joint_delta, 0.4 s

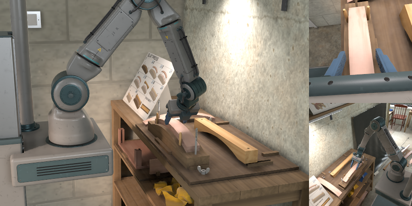R joints 5 33 0 124 64 50 31, 469 119 116, 0 69 -72, 100 -1 -1, 62. Torso joints 536. Base. Camera -91 -1303 596, 30 92 -26, 95 -31 1

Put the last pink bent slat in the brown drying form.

R435465528489569434604500 B500500500
